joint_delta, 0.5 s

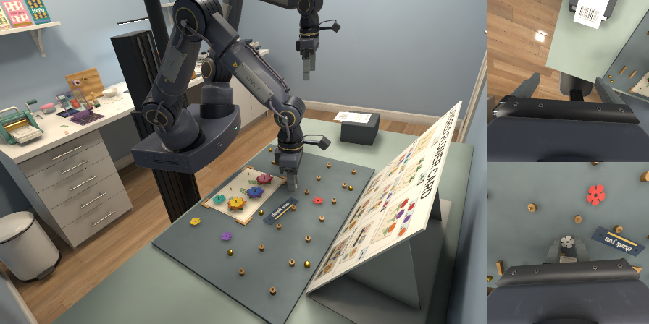R joints -8 42 -20 96 -10 41 -2, 494 -258 23, 0 0 -100, 5 -100 0, 26. L joints -22 23 -9 89 -17 73 19, 469 162 228, 0 0 -100, 0 -100 0, 110. Torso joints 503. Base. Camera 653 -888 522, -37 76 -53, 92 36 -13

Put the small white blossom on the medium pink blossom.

R483468494502499534512497 B500500500
